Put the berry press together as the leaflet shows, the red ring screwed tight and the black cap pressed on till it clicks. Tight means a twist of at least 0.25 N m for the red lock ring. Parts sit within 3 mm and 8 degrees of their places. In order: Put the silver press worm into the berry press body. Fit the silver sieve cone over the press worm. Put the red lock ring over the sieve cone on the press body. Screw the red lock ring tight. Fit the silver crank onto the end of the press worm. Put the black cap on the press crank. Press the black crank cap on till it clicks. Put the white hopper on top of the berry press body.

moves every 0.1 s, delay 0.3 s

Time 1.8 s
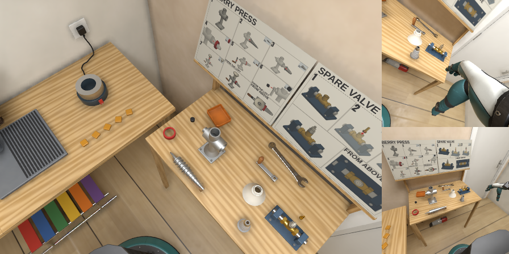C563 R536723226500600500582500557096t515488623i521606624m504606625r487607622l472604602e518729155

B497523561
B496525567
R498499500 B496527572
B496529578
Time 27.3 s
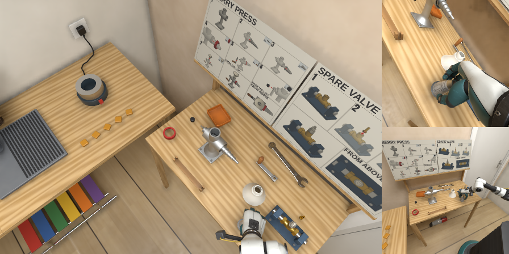C563 R548764280500600500533500594040t515519624i521574625m504574625r487574622l472579609e559733181

Rt500504500i500496500m500496500r500494500l500495500
Rt500504500i500496500m500495500r500494500l500495500
Rt500505500i500496500m499500500r500494499l500495500
Rt500499500i500496500m500501500r500494499l500495500
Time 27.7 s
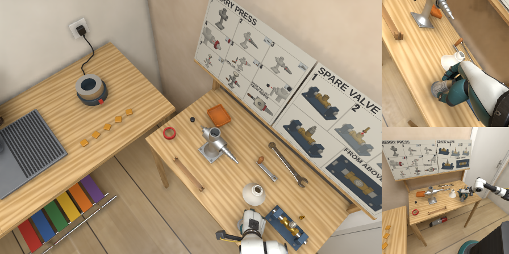C563 R548764280500600500533500594030t515524624i521569625m504569625r487566622l472571609e559733181

R500492502499502501500t500505499i500499500m500498500r500501500
R502480506498505505500t501513497i500495499m500495499
R504475511498510510500
R506479516498516514500t500506498i500498499
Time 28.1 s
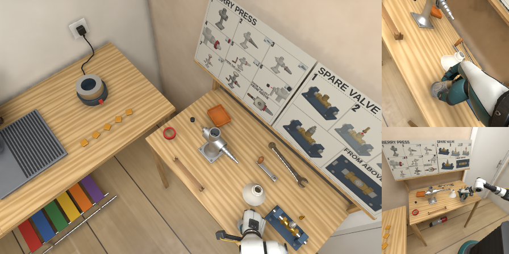C563 R548764280500600500533500594028t515524625i521565625m504569625r487558621l472565609e559733181

R507484519498519517500t499506498i500498499m501494498
R507486519499520518500t499509498i500496499
R507487519499521518500t500510498i500496499
R506489518498521518500t500512497i500495499m500492498r500498500l500498500
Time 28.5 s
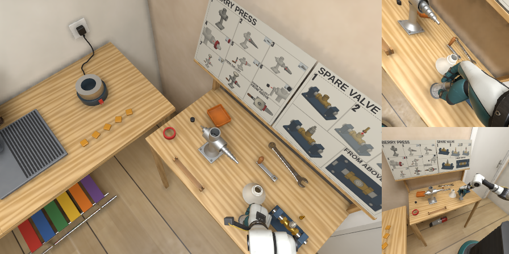C563 R550756285484599499548509587021t516530624i521563625m503568626r487562622l472564609e560731188

R506489517498521518500t500513496i500494498m500491497
R505490515498521517500t500513496m500490497r500498500l501498500
R504491514498521517500t500514496r500498500
R503492513498521517500l500499500
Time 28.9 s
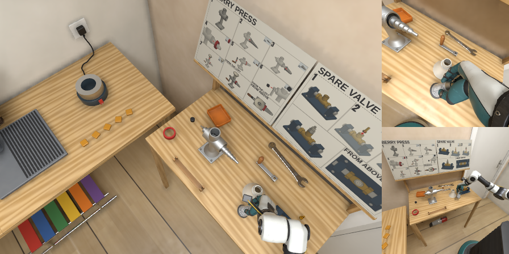C563 R552751293459591505567526569019t516530624i521562625m504567626r487561622l472563609e558731198

R502494512497521516500t500515496i499495499
R502495512497522516500m501490496
R501495513498522517500t500515495i499494498m501489496
R500495513498521518500t500516495
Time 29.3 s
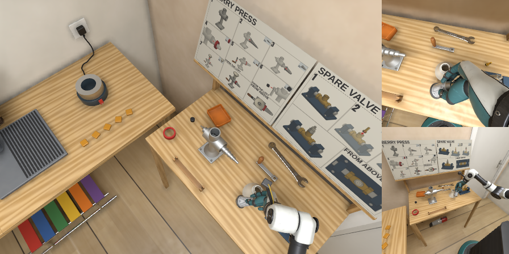C563 R553748300441579518576546546019t516531624i521561624m503567626r487559622l472561609e556729205

R500495514499520518500
R500495514499520518500
R500495515499520518500t500517494i500493498
R500496516499521518500
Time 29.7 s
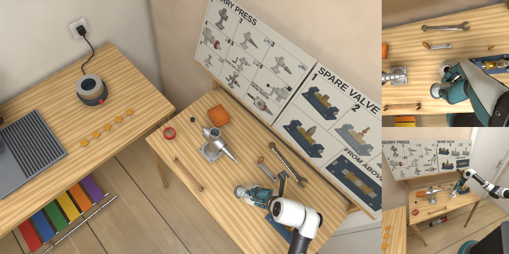C563 R554746306431563535571567521018t516531624i521561624m503567626r487559622l472561609e555728210

R500495516500520518500m501488495
R500495516500520518500t500517494
R499496514500517516500
R498496512500514513500
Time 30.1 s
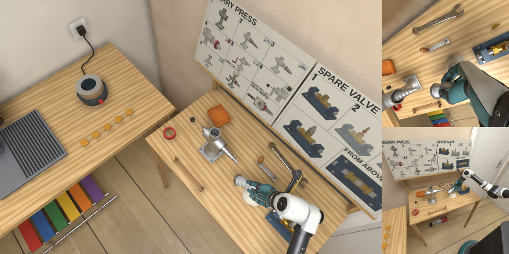C563 R554744314430545555555584501018t516531624i521561624m503567626r487559622l472561609e553727213

R499496508500509509500
R499497503
R499498500501501501500
hold
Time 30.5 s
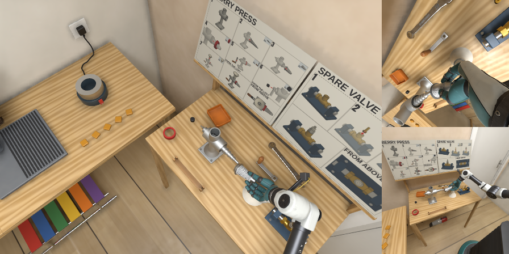C563 R555743320436531571534593490018t516531624i521561624m503567626r487559622l472561609e552727216

hold
hold
hold
R492499510503501503500
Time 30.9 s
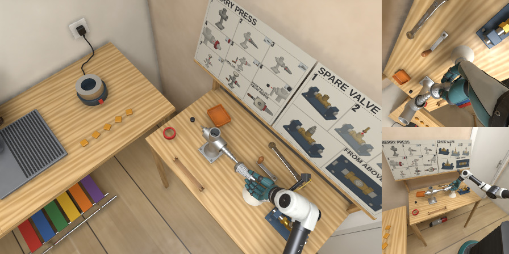C563 R555742321437529572532594490018t516531624i521561624m503567626r487559622l472561609e551727216

R484501522508501507500
R479504527512501510500
R479505524513501511500
R480503521510500508500
R480501520506500505500
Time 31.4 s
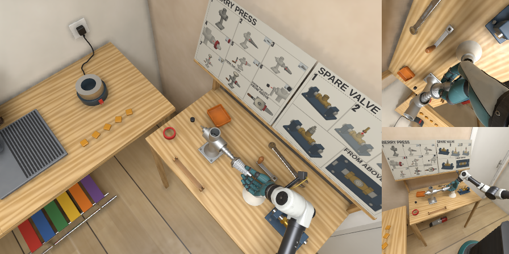C563 R551743327436519574526597497018t516531624i521561624m503567626r487559622l472561609e549728219

R484499516
R488499511
R491498508
R492497507
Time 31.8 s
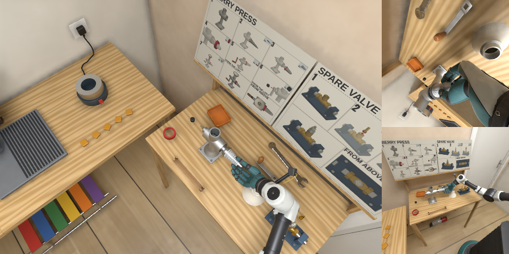C563 R543744336435503576515598509018t516531624i521561624m503567626r487559622l472561609e543730223

R494498504
hold
hold
R498498500
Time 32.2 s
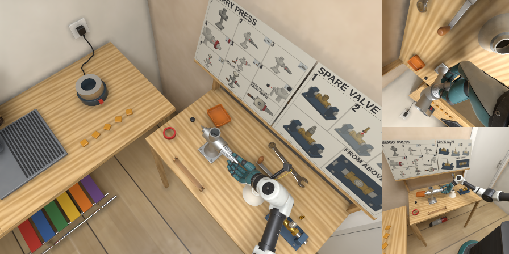C563 R540744340435503576515598509018t516531624i521561624m503567626r487559622l472561609e540729227

hold
Rt499517495m502487495
R498498500
Rt499511497i499496499m501492497
Rt500502500i500499500m499499500
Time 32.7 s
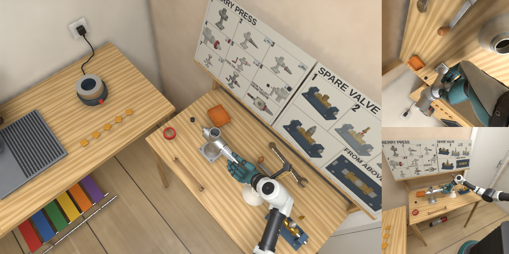C563 R540744340435504576515598509018t516531624i521561624m503567626r487559622l472561609e540729227

Rt500499500i500502500m499502500r500502500l500502500
Rt500497500i500504500m499504500r500504500l500504500
Rt500492499i500509500m500507499r500512500l500512500
Rt500481500i500521501m500514500r500522500l501518501
Rt500484501i500517501m501512500l499517500
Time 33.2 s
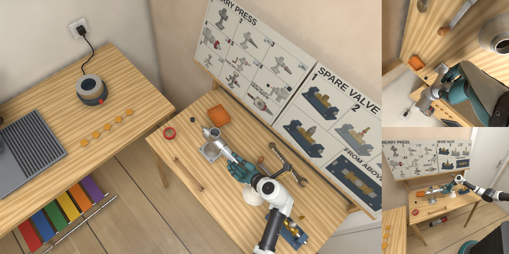C563 R540744340435503576515598509022t515529624i521562624m503569626r487560622l472562609e540729227

Rr500512499l501510499
Rt500497500l500506499
Ri500501500
hold
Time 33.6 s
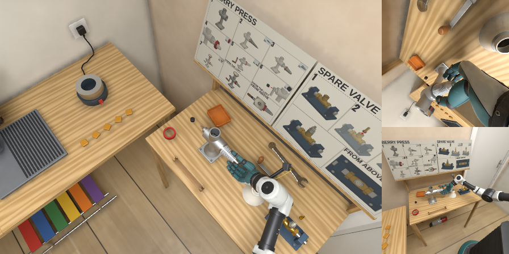C563 R540744340435503576515598509055t515512625i521581625m504582626r487581622l472582610e540729227

Rm500499500
R502498495
R510498485499500499500
R516496478497500497500
R517492478492500493500
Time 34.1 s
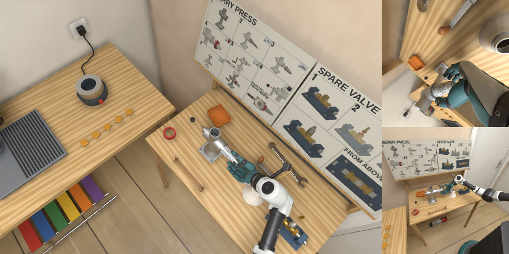C563 R540744340435503576515598509057t515511624i521582625m504583626r487584621l472586609e540729227

R514489481488500489500
R511486484486500487500
R507484485486498488500t500491500i500510500m500510500r500509500l500508498
R503477483487493490500t500487500i500513500m500513500r501513500l500511497
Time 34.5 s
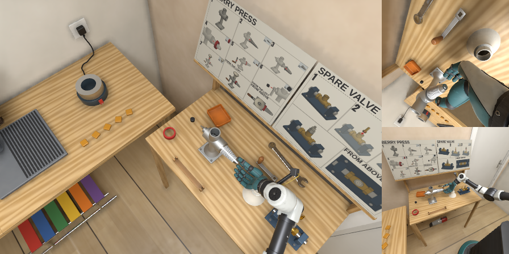C563 R547743332436514575522598501057t515511624i521583625m504583626r487584621l472586609e544729222

R499473479489489491500
R496473476493486491500r500505500
R496479475496485489500
R499489476498486487500
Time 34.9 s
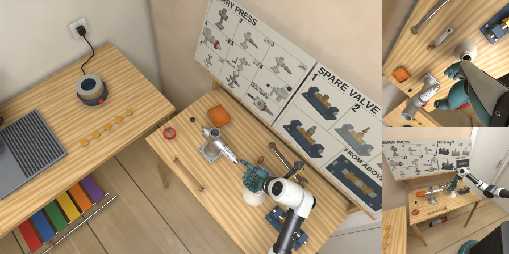C563 R550737325436537567538591485078t515501625i521593626m504593626r488594621l472595607e547724224

R502498477499488485500
R502505477500489484500
R500509476501490483500
R496512475500489484500
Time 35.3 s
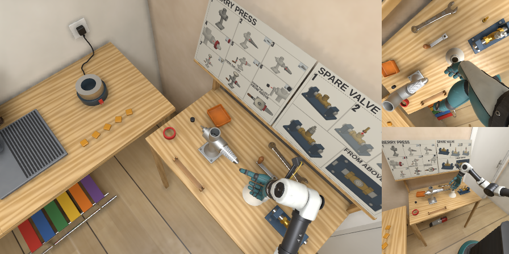C563 R549732315432552552555583489083t515497624i521595625m504595626r487597621l472597606e550721224

R493513473499488484500
R489515471498488485500
R486515470497488486500
R486513473497489488500
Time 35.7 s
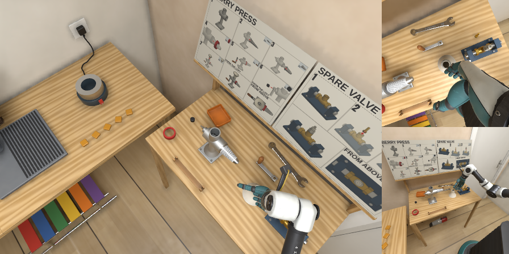C563 R550737305439567542574568499083t515497624i521595625m504595626r487597621l472597606e553725216

R488510479498492491500
R493505489498496495500
R497501496
hold
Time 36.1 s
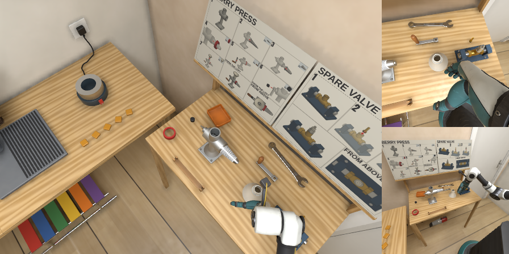C563 R545744293447579530585552510083t515497624i521595625m504595626r487597621l472597606e554731207

hold
hold
B501499504
B502498512
B504498523
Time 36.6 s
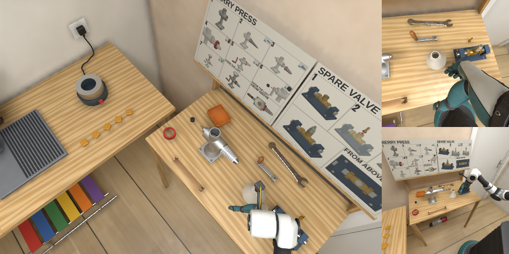C563 R544745291449581528586550511083t515497624i521595625m504595626r487597621l472597606e554732205

B506497534
B508495544
B509494552
B511493560
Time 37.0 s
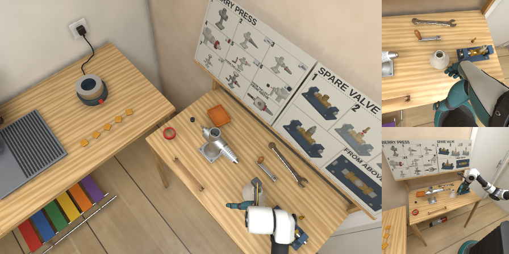C563 R541745295448581526585550514083t515497624i521595625m504596626r487597621l472597606e553732210

R499498500 B512493567
B513492573
B514492576
B515492578
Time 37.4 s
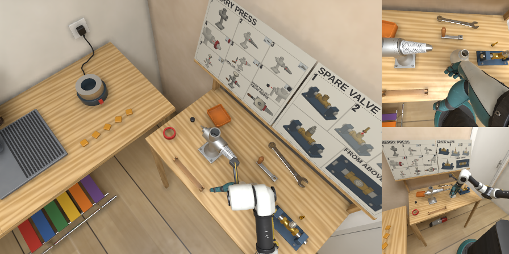C563 R525745311445581518582550526083t515497624i521595625m504596626r487597621l472597606e550732229

B515492580
B514492579
B514492577
B513492573
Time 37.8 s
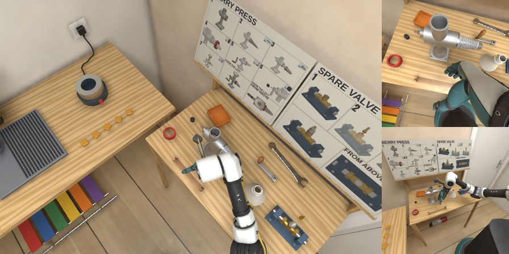C563 R498745331442581505574550544083t515497624i521595625m504596626r487597621l472597606e540732256

B513492570
B511493563
B510494555
B508495546
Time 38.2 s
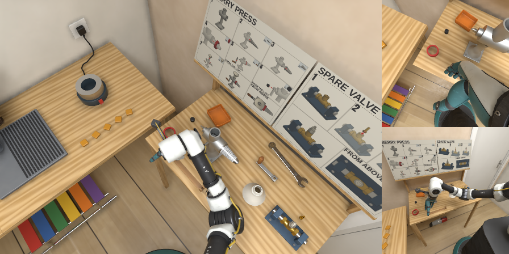C563 R465745343442581491562550560083t515497624i521595625m504596626r487597621l472597606e524732281

B507496537
B505497527
B503498517
hold
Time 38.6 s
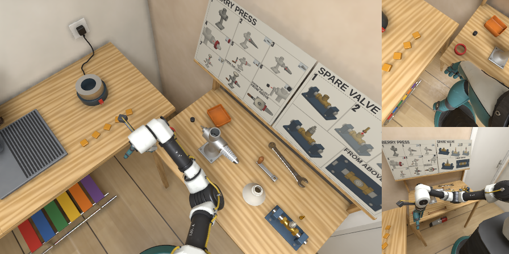C563 R440745348445581482551550570083t515497624i521595625m504596626r487597621l472597606e509732296

hold
hold
hold
hold
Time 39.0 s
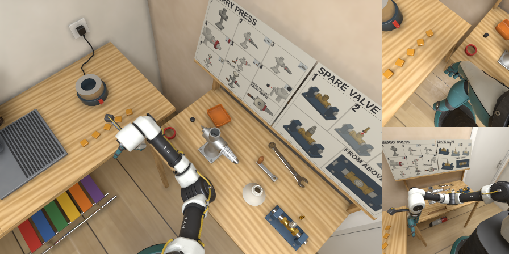C563 R432745348446581479547550573083t515497624i521595625m504596626r487597621l472597606e504732300

R508500507503496497500
R517501514505492493500
R525502520507490491500
R528503522509488490500
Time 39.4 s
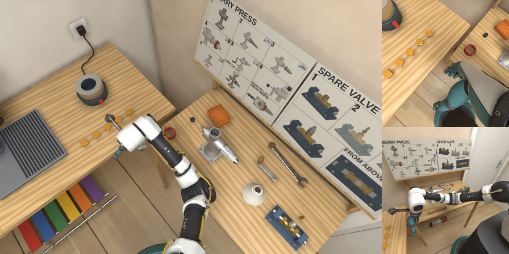C563 R432745348446581479547550573083t515497624i521595625m504596626r487597621l472597606e504732300

R529503523509487489500
R529503523509487489500
R528503524509488489500
R529503524510488489500
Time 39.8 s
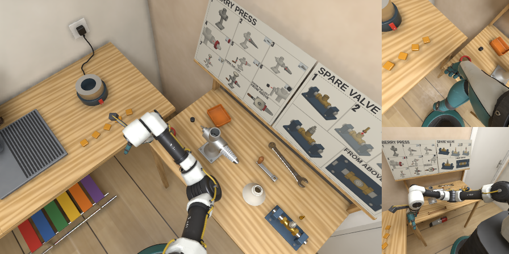C563 R442747356458589480541538583083t515497624i521595625m504596626r487597621l472597606e510728301

R528503522509488489500
R529504523509487489500
R528504523509487489500
R527504521509488489500
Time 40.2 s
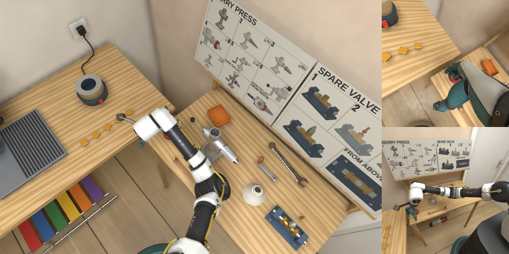C563 R454749367476596486529521593083t515497624i521595625m504596626r487597621l472597606e517724302

R522502517508491491500
R517501512506493494500
R509499506503496497500
hold
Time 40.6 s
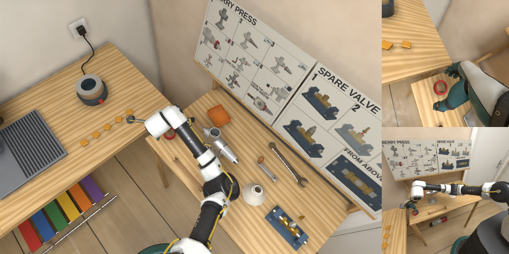C563 R467752377494600495514506599083t515497624i521595625m504596626r487597621l472597606e523721301

R499499499
R499499499
hold
R500504499
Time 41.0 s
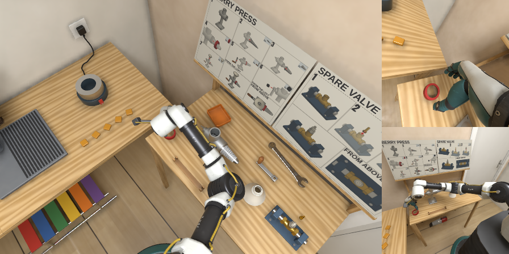C563 R472752381500600500507500600083t515497624i521595625m504596626r487597621l472597606e526719300

R500515498
R500525498
R500530498501500500500
R500530498
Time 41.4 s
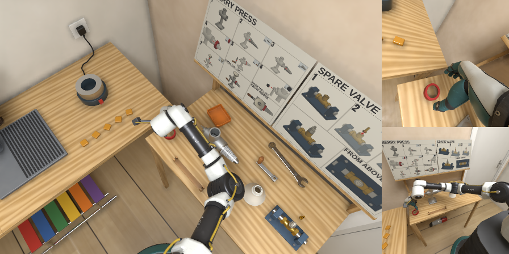C563 R472753381500600500508500600083t515497624i521595625m504596626r487597621l472597606e526719300

R500526498
R499520499
R499517499
R500511499
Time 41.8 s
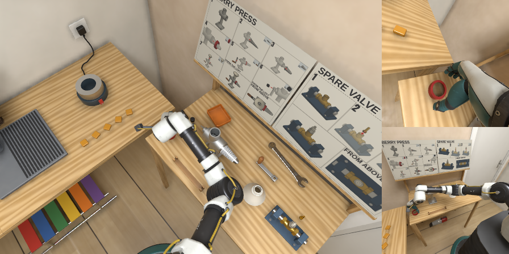C563 R472765380500600500508500600083t515497624i521595625m504596626r487597621l472597606e525724297

R500504498
hold
hold
hold
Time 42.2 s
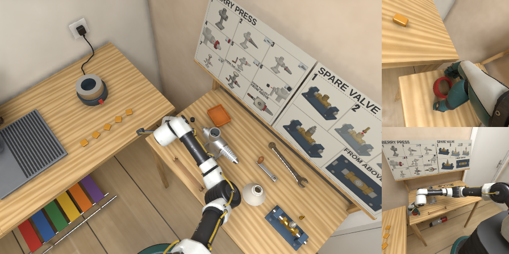C563 R472773381500600500508500600083t515497624i521595625m504596626r487597621l472597606e524727296

Rt500505500i500495500m500495500r500495500l501487503
hold
Rt500505500i500496500m500495500r500495500l500489502
Rt500505500i500495500m500495500r500495500l500494500
Rt500505500m500495500r500495500l500495500
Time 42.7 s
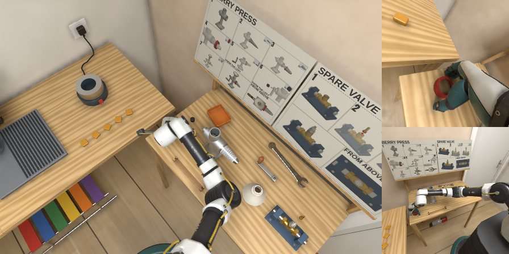C563 R472774380500600500508500600081t515499624i521594626m504595626r487595621l472593607e524728295

Rt500505500i500495500m500495500r500495500l500495500
Rt500505500i500495500m500495500r500495500l500494500
Rt500505500i500495500m500495500r500495500l500495500
Rt500505500i500495500m500495500r500495500l500495500
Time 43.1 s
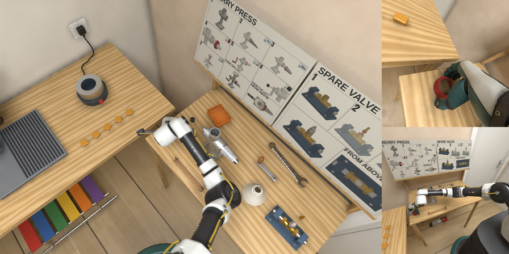C563 R472773380500600500508500600067t515506624i521587625m504587626r487588621l473580609e524728295

Rt500505500i500495500m500495500r500495500l500495500
Rt499500500i500495500m500499500r500495500l500495500
Rt500503500i500499500m500499500r500495500l500505500
Rt500512499i500496499m500497499l500507500
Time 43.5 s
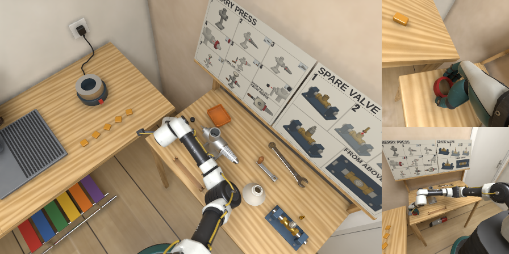C563 R472773380500600500508500600056t515511624i521581625m504582626r487582621l473574609e524727295

Rt501520498i500493499m500495499
R498492497500500501500t501521497i500490499m500494499
R495479494499500503500t501521497i499488499m500491499r500498500l500499500
R487471486498502508500m500491498
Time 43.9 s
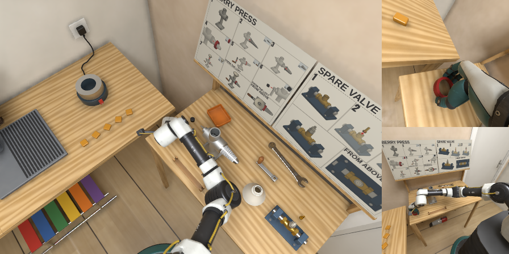C563 R472773380500600500508500600054t515512624i521580625m504581626r487576621l472575609e524727295

R477472474496504515500i499487498r500498500
R468477466495506521500r500498500
R465478464494507524500
R463477468494507525500
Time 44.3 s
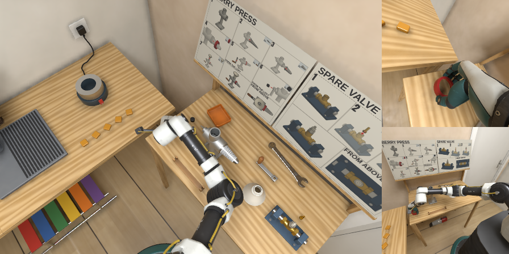C563 R469767378494600499509502600052t515514624i521580626m504581626r487575622l472576609e526725296

R461477473494508526500
R460476478494509527500
R460477482494510527500
R464477478495509526500
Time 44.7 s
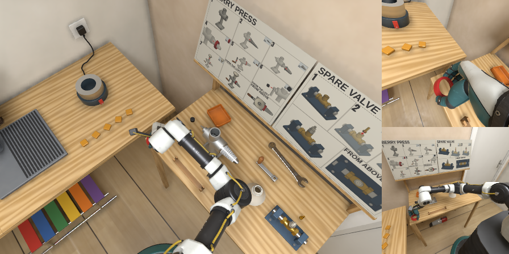C563 R454758364463593494516513598052t515513625i521579625m503581625r487574622l472576609e532721295

R470478466496507525500
R477479455497505523500
R481480450498503521500
R483482449498502520500
